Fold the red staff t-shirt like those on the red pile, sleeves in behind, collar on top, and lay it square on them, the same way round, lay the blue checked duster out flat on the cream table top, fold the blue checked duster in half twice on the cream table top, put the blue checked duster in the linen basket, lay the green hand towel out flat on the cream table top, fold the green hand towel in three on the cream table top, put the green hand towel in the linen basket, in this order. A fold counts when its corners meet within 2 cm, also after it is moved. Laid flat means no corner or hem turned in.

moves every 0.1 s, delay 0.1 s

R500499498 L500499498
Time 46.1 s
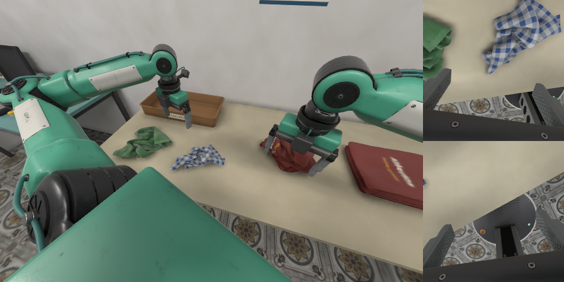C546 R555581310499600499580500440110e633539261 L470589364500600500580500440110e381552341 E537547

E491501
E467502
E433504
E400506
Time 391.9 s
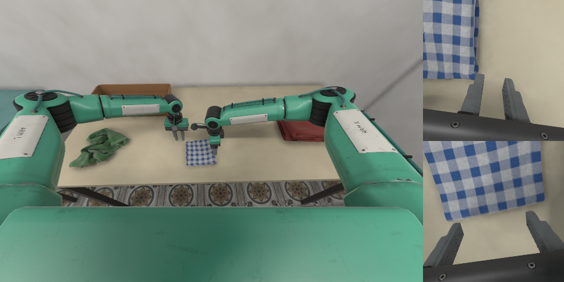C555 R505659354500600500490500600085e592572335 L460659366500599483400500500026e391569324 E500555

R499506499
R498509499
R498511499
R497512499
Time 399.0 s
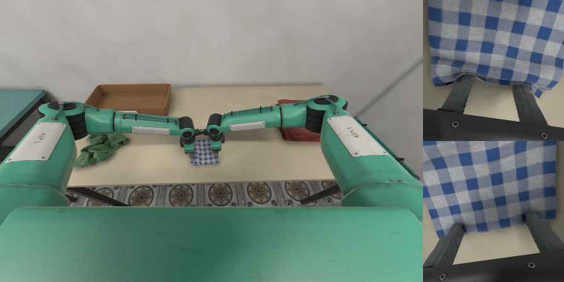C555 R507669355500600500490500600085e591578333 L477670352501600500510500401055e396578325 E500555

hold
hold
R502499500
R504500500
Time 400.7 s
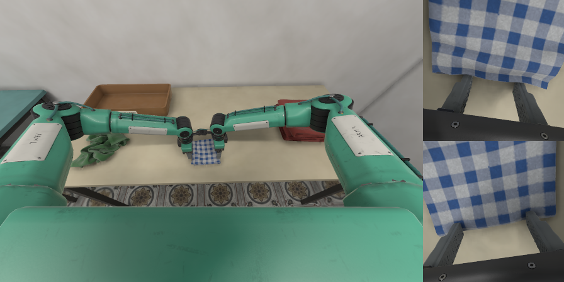C555 R511669355500600500490500600085e594577333 L473669351502600500510500401055e392577324 E500555

R498490497 L482493497500500497500
R497486496 L485488498500500497500
R495481494 L489484498
R494480493 L492483498500500499500e490490495
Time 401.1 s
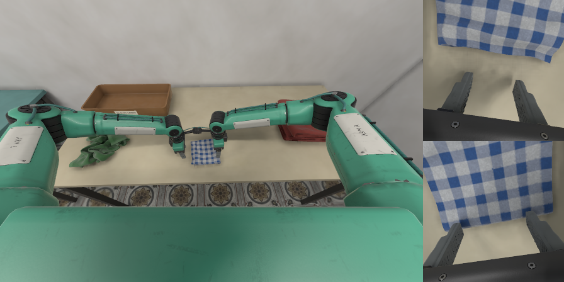C555 R509664354500600500491500600085e594575333 L466665350506600500510499401055e383575318 E500555

R495482493 L493484498500500498500e492489496
R496485494 L494487499e493492496
R497488496 L496490499
R499494497
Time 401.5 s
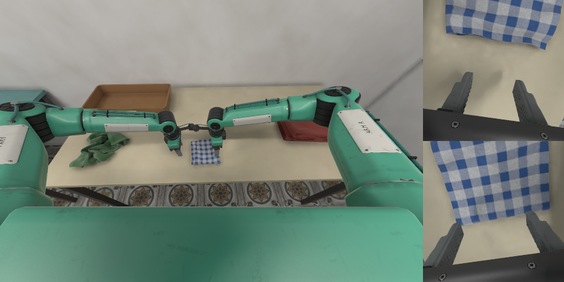C555 R507657352500600500490500600085e594571334 L463660350508600500510499401055e379571316 E500555

L500498499
hold
hold
R495502499 L498498499500497501474
R488505499 L494497498500494502500
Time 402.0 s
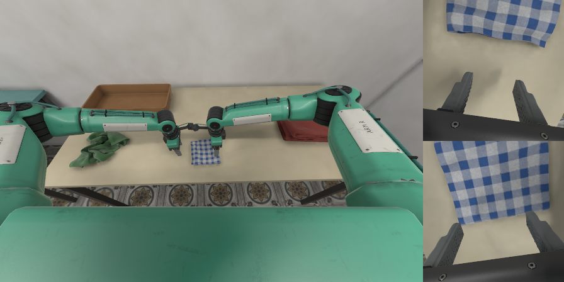C555 R507656351500600500490500600085e594571334 L462659350508600500510499401055e378570315 E500555

R481509498 L491496498500492503500
R477511498 L489495498500490504500
R475511499 L488495499500488504500
R476511499e474508503 L487495499499488504500
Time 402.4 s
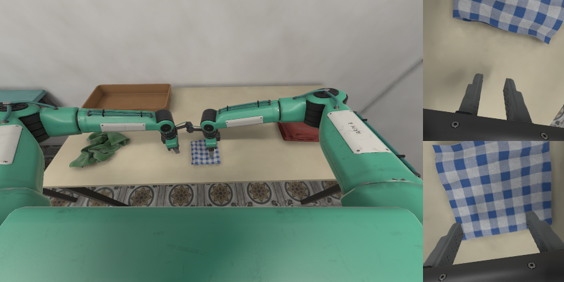C555 R500660351500600500490500600085e587574335 L459658350504600500522499402029e377569314 E500555

R482511499 L487495498499486503500
R489511499 L487495499500485502500
R493511499 L487496499500484501500
R495510499 L488496499500483500500
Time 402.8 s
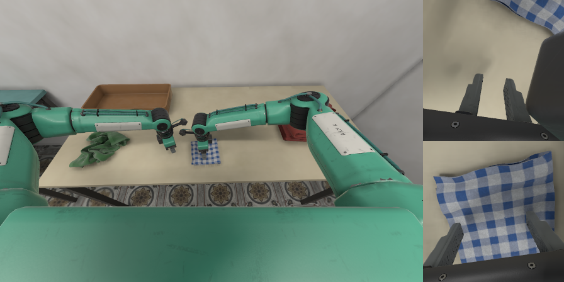C555 R492665351500600500490500600085e578578336 L453656349500600500541500409029e374568312 E500555

R493507498 L490497499500483500500
R490503499 L493497499500483500500e495498496
R488501498 L495497499500483500500e497497498
R488500498 L496497499501483500500
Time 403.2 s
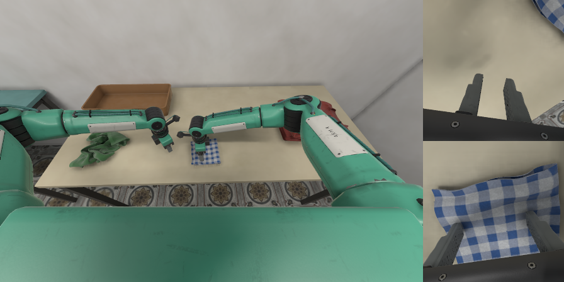C555 R489669351500600500490500600085e574580336 L449655350500600500560500420029e371568309 E500555

R488499498 L497497498500483500500
R489498498 L498497498500483500500
R494494498 L500498500500483501500
R500490499 L503499500500483501500
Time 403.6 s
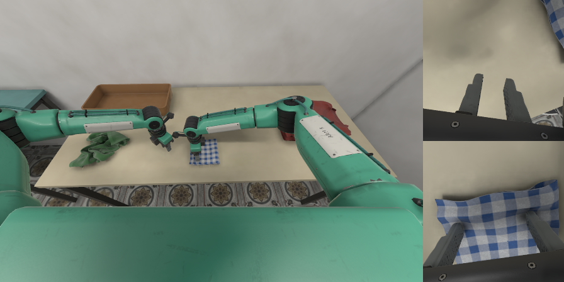C555 R482669350500600500490500600085e569581336 L447654349500600500581500441029e369568307 E500555

R504487500 L505499499500484500500
R506487499 L505499498500484500500
R514488499e511489502 L511500498501486500500
R522490499 L517502499501489500500
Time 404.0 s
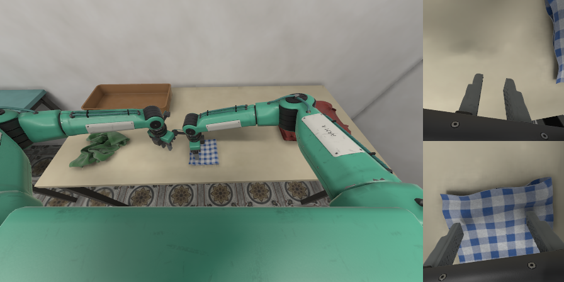C555 R483664350500600500491500600085e571579336 L448654349500600500593500463029e370569308 E500555

R528491500 L521503499500491500500
R529491500 L522503499500491500500e517506514
R528491500 L521502499500491500500e516505513
R527491499 L520502499500490500500e515505512
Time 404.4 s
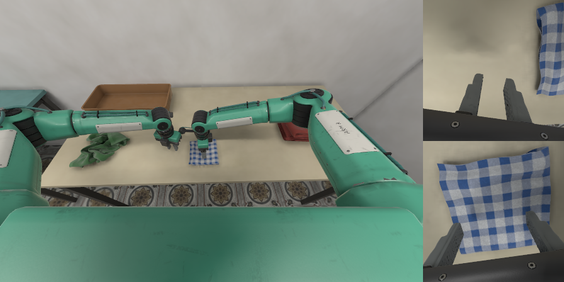C555 R493660351500600500490500600085e581574336 L455655349500600500598500478029e375572312 E500555

R527491499 L520503499500490500500
R528491499 L521503499500491500500
R528491499 L522503499501491500500
R527491500 L521503499501491500500
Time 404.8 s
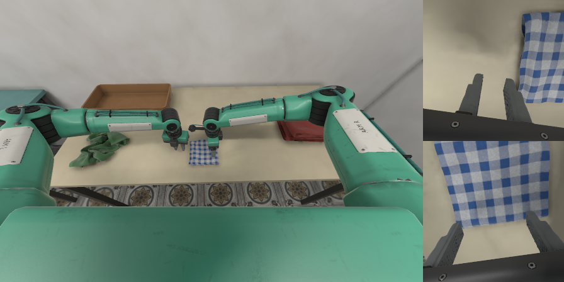C555 R505657351500600500490500600085e593571335 L464657349500600499600500492029e381574317 E500555

R526492500 L519502499500491500500
R524493499e520490494 L517502499500492500500
R519494499e515492495 L514502499500493500500
R513495500 L510501499500495499500
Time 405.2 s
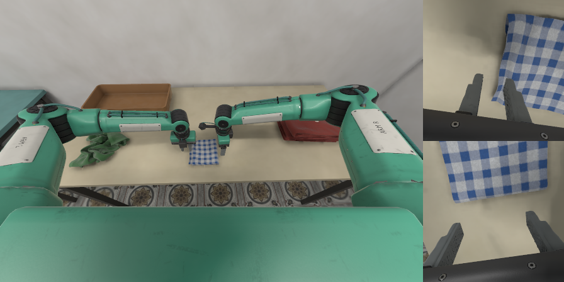C555 R515654351500600500491500600085e603568332 L471658349499600500600501504029e388577321 E500555

R507497499 L506500499
R502498499
hold
L499499499
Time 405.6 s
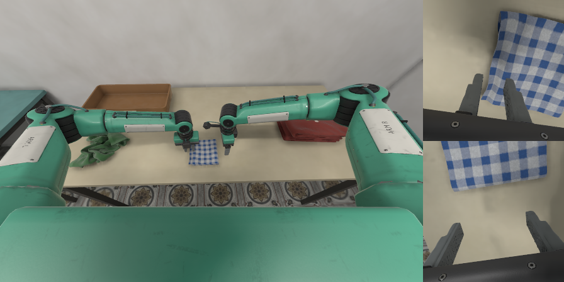C555 R520653351500600500490500600085e606567330 L475659349500600500600500510029e390578322 E500555

hold
hold
L503502500500501499526
L507506502501502497500
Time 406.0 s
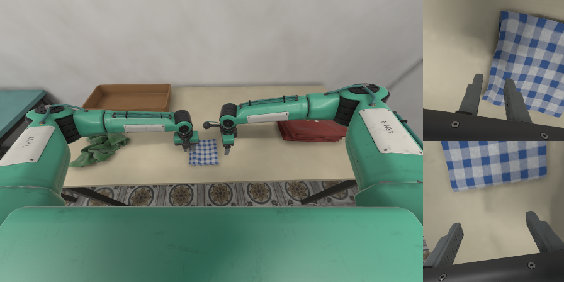C555 R520653351500600500490500600085e606567330 L475659349500600500600500510029e389578322 E500555

L510511503501503494500
L510514503500504493500
L506516501
L502517499
